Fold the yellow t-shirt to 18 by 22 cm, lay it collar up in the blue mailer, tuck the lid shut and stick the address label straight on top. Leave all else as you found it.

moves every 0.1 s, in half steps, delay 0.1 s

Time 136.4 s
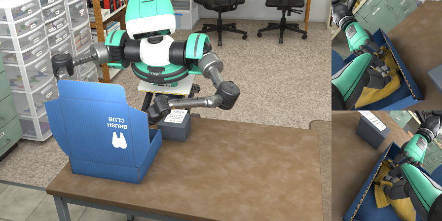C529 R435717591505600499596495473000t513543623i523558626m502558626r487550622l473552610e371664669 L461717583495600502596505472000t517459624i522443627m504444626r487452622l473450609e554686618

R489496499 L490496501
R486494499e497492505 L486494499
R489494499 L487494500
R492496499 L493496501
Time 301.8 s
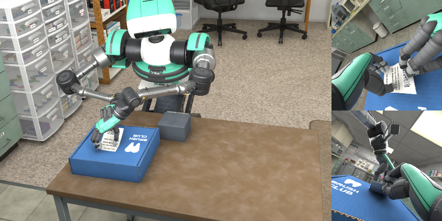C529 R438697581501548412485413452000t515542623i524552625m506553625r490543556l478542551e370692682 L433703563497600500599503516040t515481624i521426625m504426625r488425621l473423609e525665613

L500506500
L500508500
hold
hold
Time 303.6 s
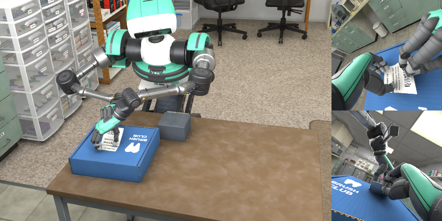C529 R438697581501548412485413452000t515541624i524553625m506555626r490543556l478542551e370692682 L433704562497600499599503516040t515480624i521426625m504426625r488425621l473423609e525666613

Rt500493500i500506500m500507500r500499501l500499501
Rt500488500i500509500m500509499r500499502
Rt500488501m500507500r500498506l500499504
Rt501490501i500505501r500499504l501498506
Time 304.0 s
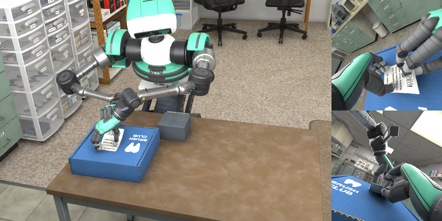C529 R438697581501548412485413452015t514532624i524561625m506562625r490542557l478541552e370692682 L433704562497600499599503516040t515481624i521426625m504426625r488425621l473423609e525666613

Rt501493500r500499506
R503498503t501496500r500499505l500500503
R504498507t501498500l500500502
R503498513t501501501r500500502
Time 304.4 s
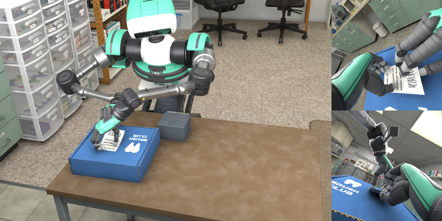C529 R438697581501548412485413452026t515523624i524564626m506564625r490540564l478540557e370692682 L432704562497600499599503516040t515481624i521426625m504426625r488425621l473423609e525666613

R504498517t501502500r500500501 Lt501501501
R507498523t501504500l501500501
R505498527t501504500
R505496533t501504500e491494513 L502508499t496499500
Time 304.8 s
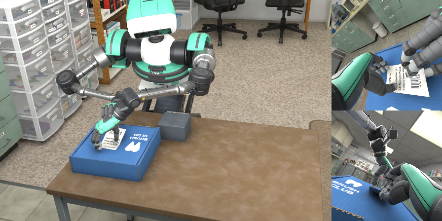C529 R439697585501548412485413452025t516525625i524564626m506564625r490540566l479540559e369692683 L432704563497600500599503516041t519482625i521426625m504426625r488425621l473423609e525666613

R502496536t500504500e487492516 Lt496499500
R495494534499498498500 Lt495499500
R488496532500494497500t499501500 Lt495499500
R479490534499488496500 Lt495499500
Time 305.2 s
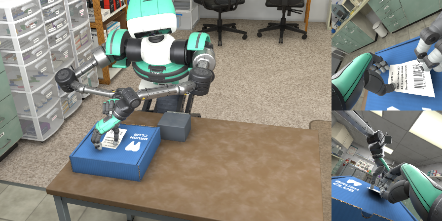C529 R439696592503548412485413453020t516529625i524564626m506564625r490540566l479540559e367691687 L433704563497600500599503516041t518482625i521426625m504426625r488425621l473423609e525666613

R470486536498484494500 Lt494499499
R463484534496482490500
R460482530496480490500 Lt494499499
R457480524496480490500
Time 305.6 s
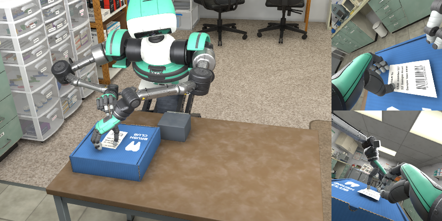C529 R433693600515546412486413452020t515529625i524564626m506564625r490540566l479540559e360686700 L432704563497600500599503516040t516481624i521426625m504426625r488425621l473423609e525666613

R455478521498482491500
R452478518496482490500 Lt496499500
R451476516495482491500
R448474516496482490500
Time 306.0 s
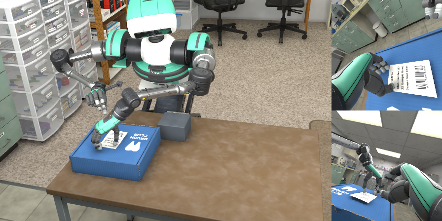C529 R424688604530542414486413452020t515529625i524564626m506564625r490540566l479540559e356677716 L432704563497600500599503516040t514481624i521426625m504426625r488425621l473423609e525666613

R449474515496482490500 L500510497t497499500
R468484509498488494500
L502508499
Lt498499500
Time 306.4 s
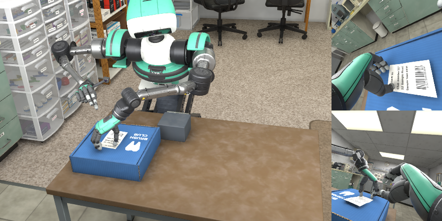C529 R416684607540539417487413452020t515529625i524564626m506564625r490540566l479540559e356669727 L432704563497600500599503516040t514481624i521426625m504426625r488425621l473423609e525666613

R500500497502500499500
L500510497
hold
L500508497t499500500
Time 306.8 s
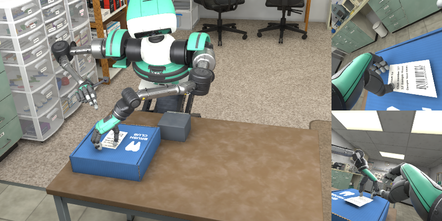C529 R416684607540539417486413452020t515529625i524564626m506564625r490540566l479540559e356669727 L433704563497600500599503516040t514480624i521426625m504426625r488425621l473423609e525666613

hold
R500502497
R499502496
Lt499500501
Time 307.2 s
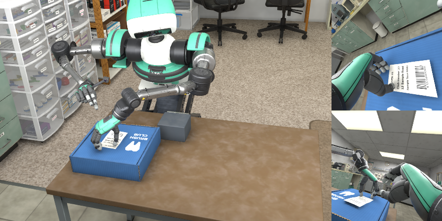C529 R416684607540539417486413452020t515529625i524564626m506564625r490540566l479540559e356669727 L433704563497600500599503516040t515481624i521426625m504426625r488425621l473423609e525666613

hold
hold
Lt499500500
L500500500500500500500
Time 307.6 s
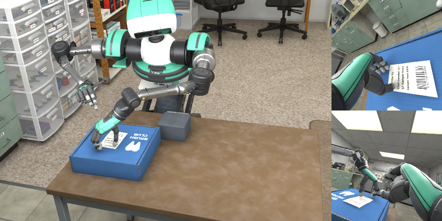C529 R416685607540539417486413452020t515529625i524564626m506564625r490540566l479540559e355669727 L433704563497600500599503516040t515480625i521426625m504426625r488425621l473423609e525666613

hold
L501498502498502501500
L504494505
L505490509t500500499
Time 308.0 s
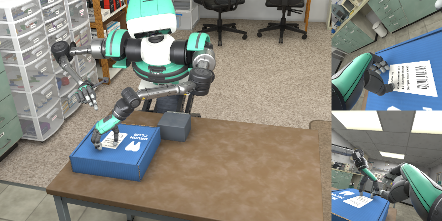C529 R416685606540540418486414452020t515529625i524564626m506564625r490540566l479540559e355669727 L433704563497600499599503515040t514480625i521426625m504426625r488425621l473423609e525666613

L507490520500502500500t501500500
L510492533502504499500
L511498541500506497500
L511500538500506497500
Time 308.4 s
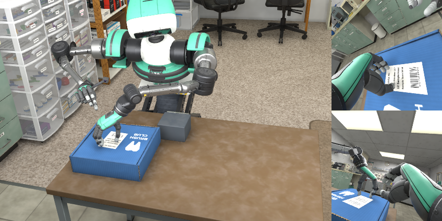C529 R416685606540540417486414452020t515529625i524564626m506564625r490540566l479540559e355669727 L434702568497600499599503513040t515480625i521426625m504426625r488425621l473423609e529666613

L510504533500504497500
L508506528502504496500
L506506519
hold
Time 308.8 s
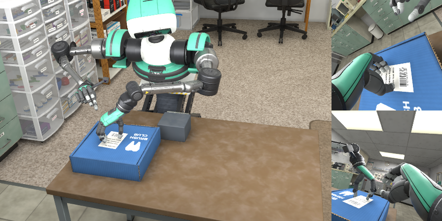C529 R416685606540540418486414452020t515529625i524564626m506564625r490540566l479540559e356669727 L436703574500600499599500510040t515480625i521426625m504426625r488425621l473423609e534666613

hold
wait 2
L500502500
hold
L501502502
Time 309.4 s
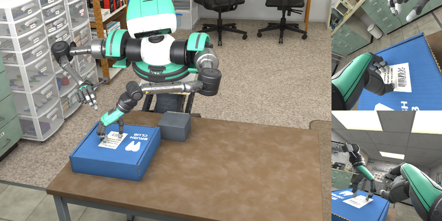C529 R416685606540540418486414452020t515529625i524564626m506564625r490540566l479540559e355669727 L436703575500600500600500510040t515480625i521426625m504426625r488425621l473423609e534666613

L501502502
L500504500
L500504500
L500502500500498500500
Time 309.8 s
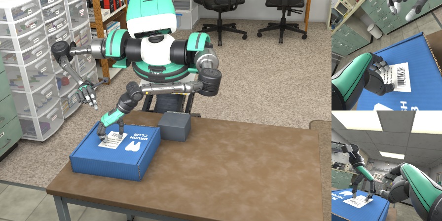C529 R416685606540540418486414452020t515529625i524564626m506564625r490540566l479540559e355669727 L436704575500600500600500510040t515480625i521426625m504426625r488425621l473423609e534667613

L500502500500496500500
L500502500500494500500
L500504500
L500504500500496500500
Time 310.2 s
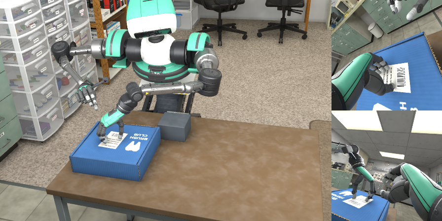C529 R416685606540540417486413452020t515529625i524564626m506564625r490540566l479540559e355669727 L436704575500600500599500512039t515480625i521426625m504426625r488425621l473423609e534667613

L500504500500496500500
L500504500500494500500
Lt501500499
L503502500500496500500i500499500
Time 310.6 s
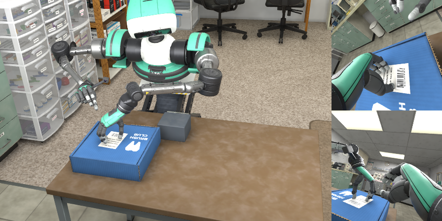C529 R416685606540540418486414452020t515529625i524564626m506564625r490540566l479540559e355669727 L436704575500600500599500515040t514481625i521426625m504426625r488425621l473423609e535667613

L503502500500496500500
hold
L500504500
hold
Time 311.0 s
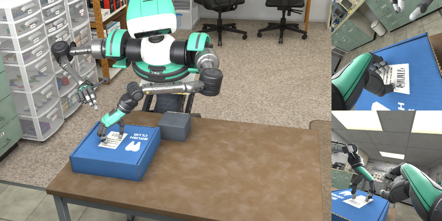C529 R416685606540540417486413452020t515529625i524564626m506564625r490540566l479540559e355669727 L436704575499600500598501518040t515481624i521426625m504426625r488425621l473423609e536667613

hold
L501496502
L501490504502502499500
L502488509502506499500
L506488516500510500500t500500501
L511492528498516501500
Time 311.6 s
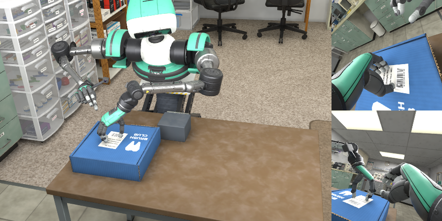C529 R416685606540540418486414452020t515529625i524564626m506564625r490540566l479540559e355669727 L437703576500600500599500516040t515481624i521425625m504425625r488425621l473423609e536666613

L513496536500522500500
L512500535500520500500
L508502528500516500500
L506506522501512502500
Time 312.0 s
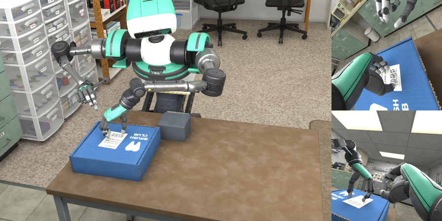C529 R416685606540540418486414452020t515529625i524564626m506564625r490540566l479540559e355669727 L439702582499600500600501503040t515481625i521425625m504425625r488425621l473423609e539667613

L505508515501508502500
L504506507500504500500
hold
hold
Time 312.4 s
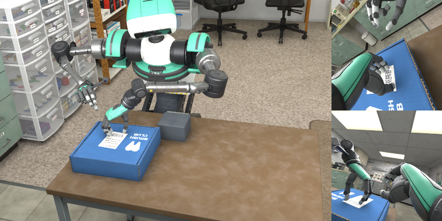C529 R416685606540540418486414452020t515529625i524564626m506564625r490540566l479540559e355669727 L440704585499600500600501497040t515481625i521425625m504425625r488425621l473423609e541669613

hold
L500502500
L500506500
L500508500
L498506501
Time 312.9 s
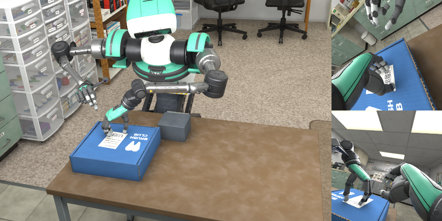C529 R416685606540540418486414452020t515529625i524564626m506564625r490540566l479540559e355669727 L440704585499600500600501497040t515481625i521425625m504425625r488425621l473423609e541669613

L500508500
L500508500
hold
Lt500500499
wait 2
L498508491
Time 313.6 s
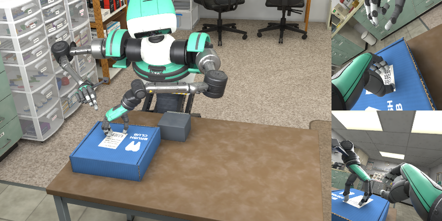C529 R416685606540540418486414452020t515529625i524564626m506564625r490540566l479540559e355669727 L440705585499600500600501497041t515482624i521426625m504426625r488425621l473423609e540669613

L494506481
L492508475t500495500i500502500m500501500
L492508475t500491499i500505499m500502499
L492508475t500490499m500502500
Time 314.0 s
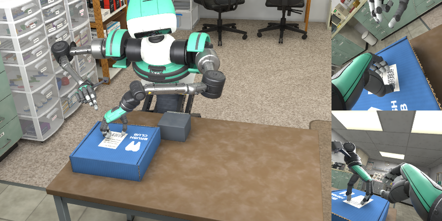C529 R416685606540540417486413452020t515529625i524564626m506564625r490540566l479540559e355669727 L438705582499600500600501497038t516480624i521427625m504426625r488425621l473423609e538670613

L493508477t499493499
L495506485t498498500i500499500
L499506493t498502501m500498501
Lt498504501i500497501
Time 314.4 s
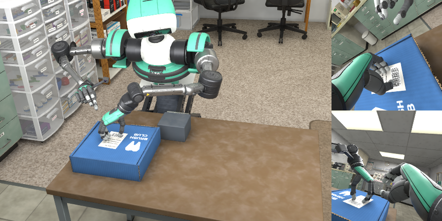C529 R416685606540540417486413452020t515529625i524564626m506564625r490540566l479540559e355669727 L437705579499600500600501496028t517473623i521430624m504429624r488425621l473423609e535670613

Lt498505501
L502508496t498506501i500498501
L498508489
L496508480
L493508474i500498500m500498500
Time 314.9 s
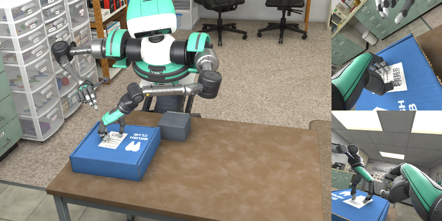C529 R416684607540539417486413452020t515529625i524564626m506564625r490540566l479540559e355669727 L437705577499600500600501496033t517476624i521428625m504428625r488425621l473423609e534670613

L492510472
L493510474t498502500
L493510474
L492508472
